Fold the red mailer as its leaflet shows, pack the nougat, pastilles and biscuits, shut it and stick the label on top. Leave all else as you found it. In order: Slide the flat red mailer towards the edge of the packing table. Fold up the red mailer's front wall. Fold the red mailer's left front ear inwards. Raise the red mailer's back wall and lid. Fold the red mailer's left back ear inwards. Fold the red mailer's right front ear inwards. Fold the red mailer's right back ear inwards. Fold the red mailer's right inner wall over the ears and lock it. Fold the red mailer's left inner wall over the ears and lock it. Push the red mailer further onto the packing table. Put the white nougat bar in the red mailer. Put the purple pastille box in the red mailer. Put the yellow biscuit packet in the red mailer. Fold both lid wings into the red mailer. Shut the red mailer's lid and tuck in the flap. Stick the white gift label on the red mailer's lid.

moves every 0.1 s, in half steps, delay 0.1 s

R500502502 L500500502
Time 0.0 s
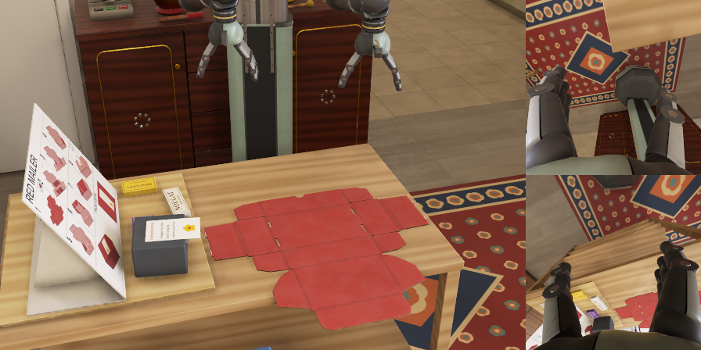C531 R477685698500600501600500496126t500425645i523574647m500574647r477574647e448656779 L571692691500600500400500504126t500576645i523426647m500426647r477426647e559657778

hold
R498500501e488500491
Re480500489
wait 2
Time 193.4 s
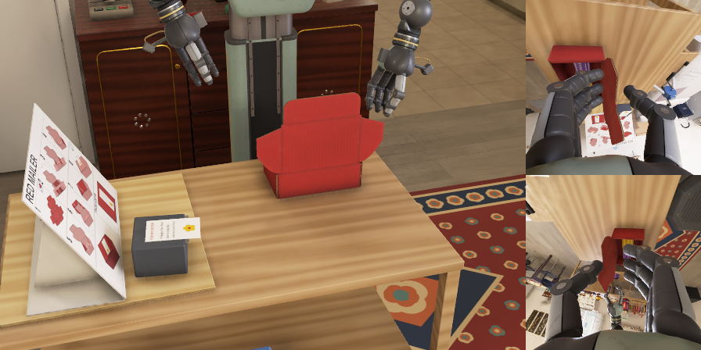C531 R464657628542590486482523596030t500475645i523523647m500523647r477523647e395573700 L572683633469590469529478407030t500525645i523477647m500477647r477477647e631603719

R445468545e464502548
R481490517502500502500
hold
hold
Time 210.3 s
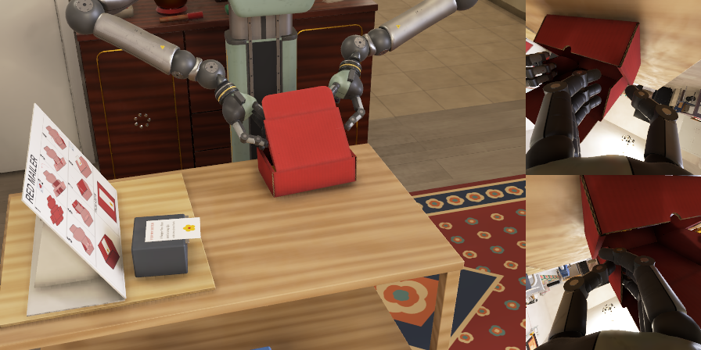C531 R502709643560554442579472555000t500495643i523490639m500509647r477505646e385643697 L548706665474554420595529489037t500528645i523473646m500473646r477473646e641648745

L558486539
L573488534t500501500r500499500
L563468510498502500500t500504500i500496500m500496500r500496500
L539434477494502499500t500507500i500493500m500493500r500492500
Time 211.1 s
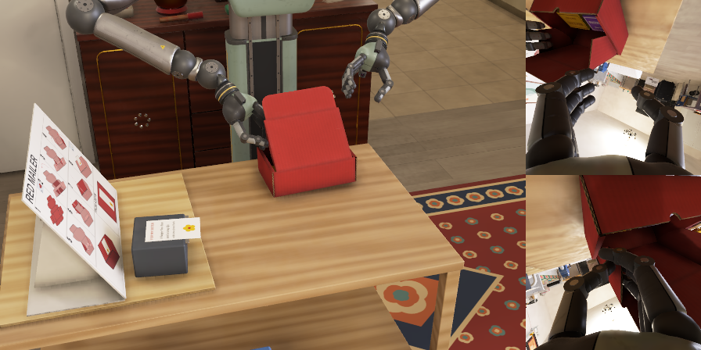C531 R502709643560554442579472555000t500495643i523490639m500509647r477505646e385643696 L565686666473551418595528486058t500538645i523462647m500463647r477463646e650630764

L442460438492504499500
L419488452
Rt500517491m500473483 L432504473496502501500
L469504492
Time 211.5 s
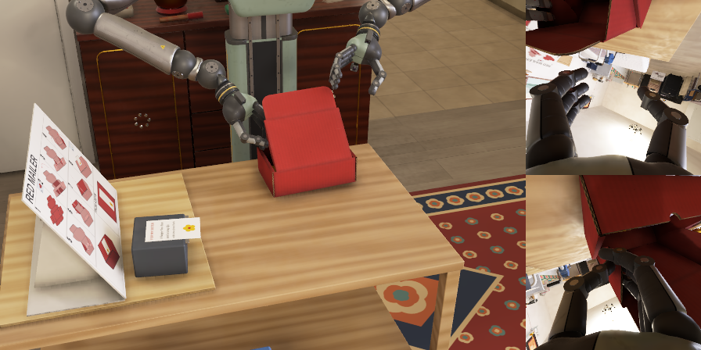C531 R502709643560554442579472555000t500495643i523490639m500509647r477505646e385643696 L554676653471547416595526482073t500546645i523455646m500455647r477455646e646629746

L493502503
L501502504500500500500
hold
hold
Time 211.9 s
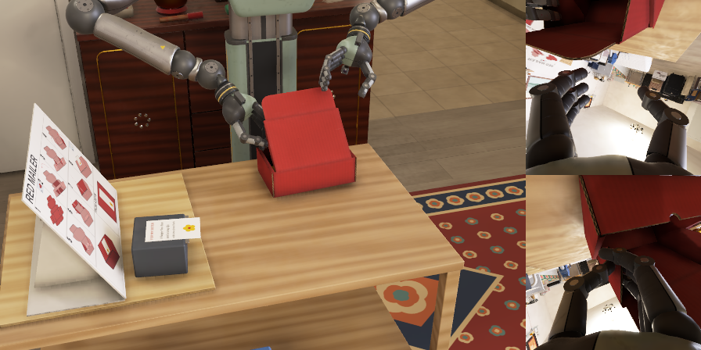C531 R502710643560554441579472555000t500494643i523490639m500508647r477505646e385643696 L550677652471546416595526482074t500546645i523455646m500455647r477455646e645631742

hold
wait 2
Rt500516492m500472482r500482490
L500504502
hold
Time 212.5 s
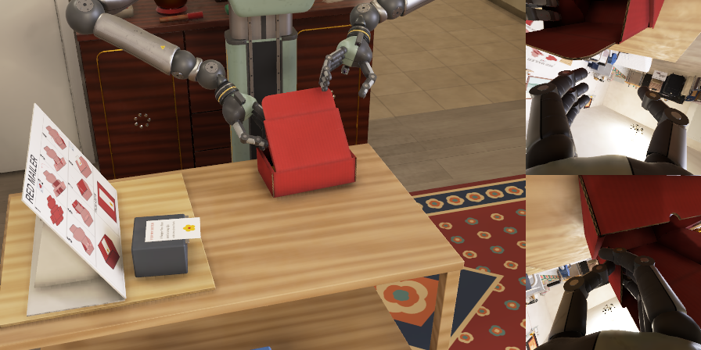C531 R502710643560554441579472555000t500494643i523490639m500508647r477505646e385643696 L550677651471546416595526482074t500546645i523455646m500455647r477455646e645631742

hold
L500504502
L496512509
L491522517
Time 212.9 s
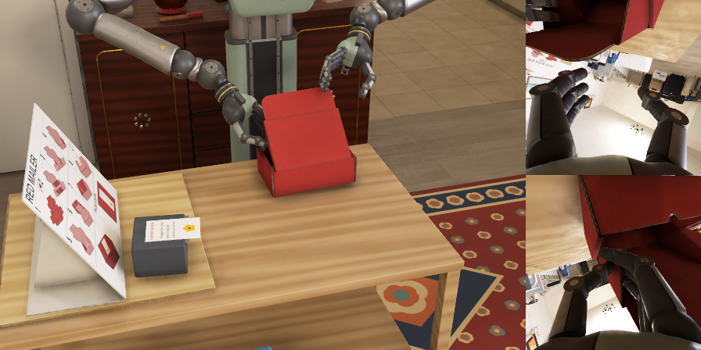C531 R502710643560554441579472555000t500494643i523490639m500508647r477505646e385643696 L550677652471546416595526482074t500546645i523455646m500455647r477455646e645631742

L488526518
Rt500512494m500480489r500486493 L488526518
Rt500504498m500492496r500495498 L493516513e498504498
Rt500499500m500501500r500501500
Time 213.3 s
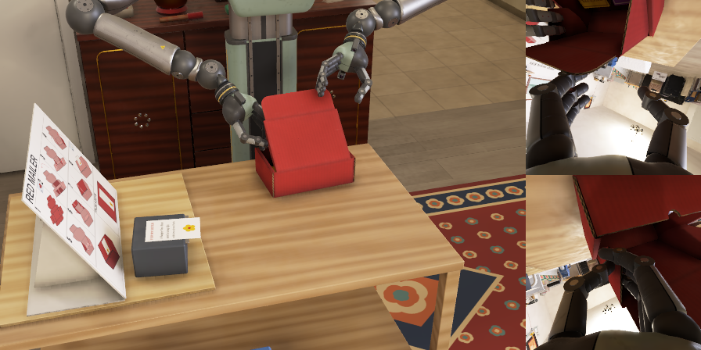C531 R502710643560554442579472555000t500494643i523490639m500509647r477505646e385643696 L548682655471546416595527482074t500546645i523455646m500455647r477455646e644635742

Ri500501500 Li500499500
Rt500499500i500502500
Rt500499500m500500499r500500499
Rt500497500i500504500m500502499r500502499
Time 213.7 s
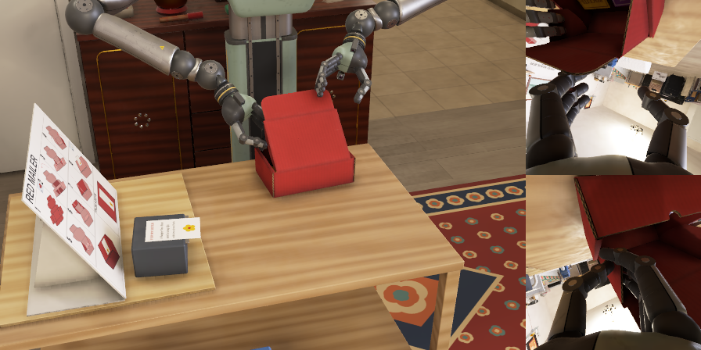C531 R501710643560555442579472555001t500492643i523491639m500511647r477508646e385643697 L548682655471546416595526482074t500547645i523455646m500455647r477455646e644635742

Rt500492500i500512503m500506499r500507499
Rt500486501i500519505m500509499r500511500
Rt500484501i500521506m500507500r500509501
Rt500486501i500516504
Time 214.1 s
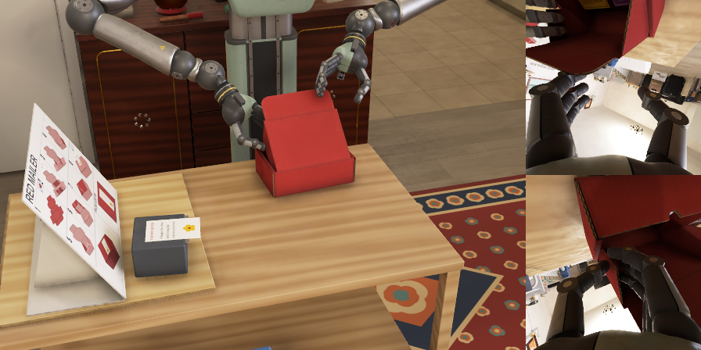C531 R501710643560555442579471555016t500483644i523505643m500517646r477515646e385643696 L548682655471546416595526482074t500547645i523455646m500455647r477455646e644635742

Rt500490501i500510503
Rt500500501
Rt500505500i500503501
R499500506t500506500
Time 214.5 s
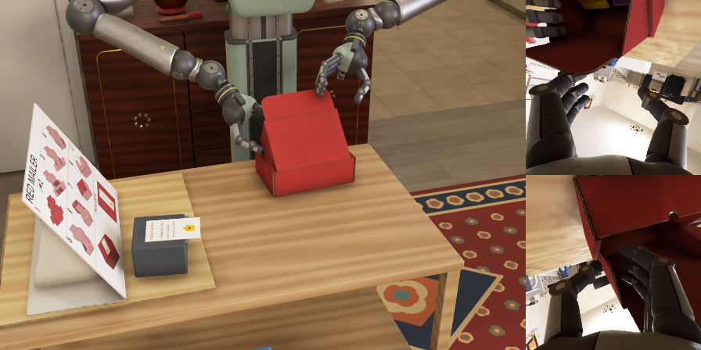C531 R502710643560555442579471555028t500474645i523517646m500519646r477518646e385643696 L548682655471546416595527482074t500547645i523454646m500455647r477455646e644635742

R494496519
R489490537
R488488544
R488486544t500501500
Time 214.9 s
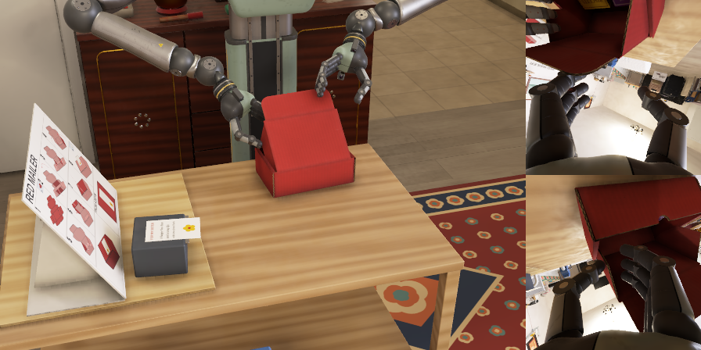C531 R500708648560555442579471555023t500478645i523518647m500519646r477518646e383643698 L548682655471546416595527482074t500547645i523454646m500455647r477455646e644635742

R485486546
R484488544
R489494528
hold
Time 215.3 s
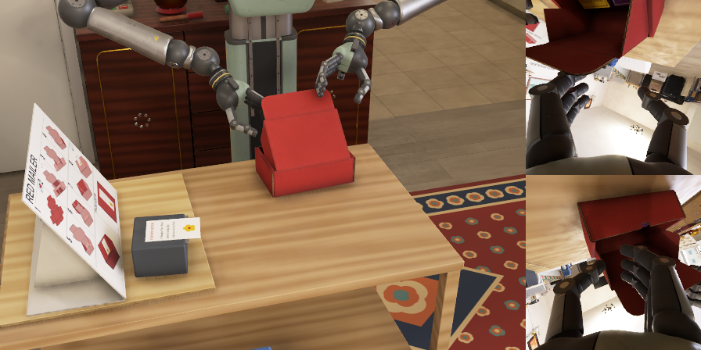C531 R497705657560555442579471555022t500479645i523519647m500519646r477518646e379641704 L548682655471546416595527482074t500547645i523454646m500455647r477455646e644635742

Li500500501
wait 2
Li500501500
R499502504
R499502508
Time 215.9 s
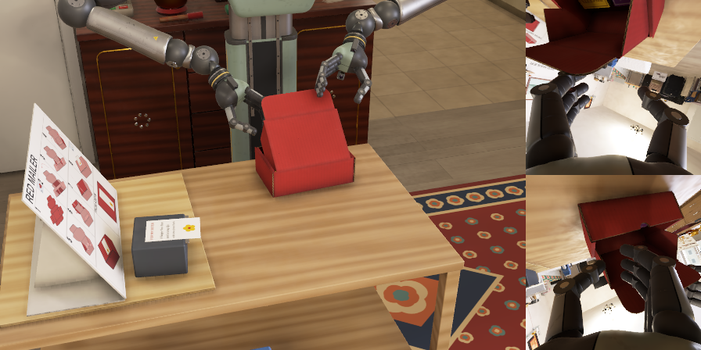C531 R497705657560555442579471555022t500479645i523519647m500519646r477518646e378641705 L548682655471546416595527482074t500547645i523454647m500455647r477455646e644635742

R479498502t500497500i500504500m500504500r500504500
R445492490t500493500i500508500m500507500r500508500
R428488474504502503500t500490500i500510500m500510500r500511500 L497506507i500501499
R431490465513504508500t500488500i500511500m500511500r500512500 L493510515500498500500
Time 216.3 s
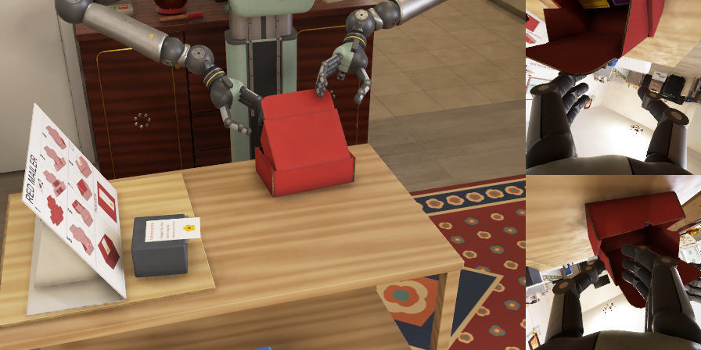C531 R491704657560555442579471555028t500477645i523522647m500522646r477522646e375638709 L548682655471546416595527482074t500547645i523454647m500455647r477455646e644635742

R452494454523508517500t500488500i500512500m500511500r500512500e499452486 L491514517500496500500
R473498448532512522500t500490500i500510500m500509500r500509500e528454440 L493516515498496500500i500499500
R487500441538514527500m500506500e554456406 L495516515500496500500i500499500
R495502430544516535500i500503500 L495514517500496500500i500499500
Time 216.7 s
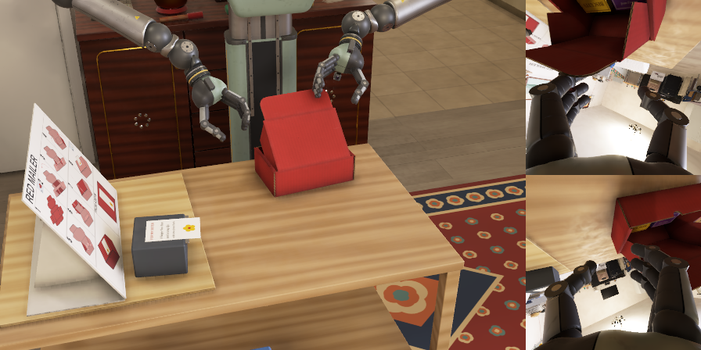C531 R480703647551569449584472546053t500464645i523535647m500535646r477535646e374628707 L546684658473546415595527484074t500547645i523456646m500455647r477455646e643638742

R501502417551520540500 L492514519498496500500i500499500
R517500412550520538500 L493512515
R534504419543516532500e660450388
R541506424537514529500e674444407
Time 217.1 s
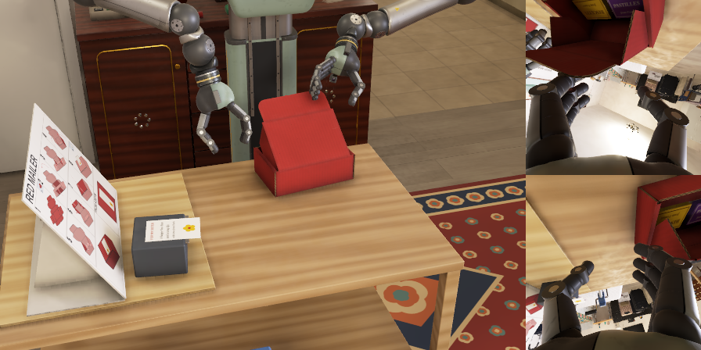C531 R479704630524593472595483527059t500461645i523538647m500538646r477537646e396620681 L545687661475546415595527486074t500547645i523455646m500455647r477455646e642643742

R544506431530512524500e671450433
R548506440523508519500e667460456
R547506444517506515500e670478473 Li500499501
R561504446510506510500e663498488
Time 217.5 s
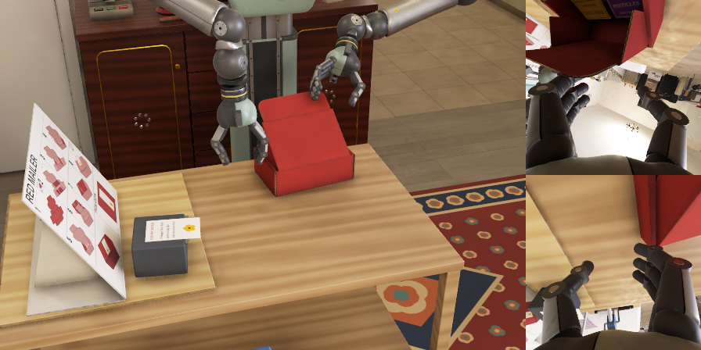C531 R488706615505600495599496516059t500461645i523538647m500538646r477537646e432610666 L545687661475546415595527486074t500547645i523454646m500455647r477455646e642644742

R576506453503502505500
R584506465t500498500i500502500m500502500r500502500 Li500501500
R590500499t500494500i500505500m500506500r500506500 L499502504500500498500
R594494530t500491500i500509500m500509500r500509500
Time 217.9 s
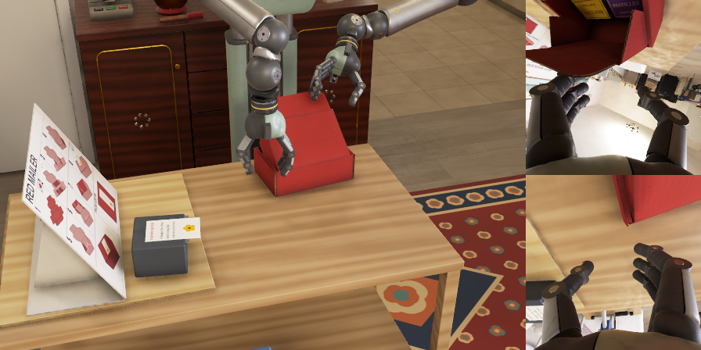C531 R504707605499600500599501513060t500460645i523538647m500538646r477538646e464613666 L545687661475546415595527486074t500547645i523453647m500455647r477455646e642644742

R590492541t500489500i500511500m500511500r500511500 L497502504i500502500
R590494543t500488500i500511500m500511500r500511500
R579504547t500488500i500511500m500511500r500511500
R560516548t500488500i500511500m500511500r500511500
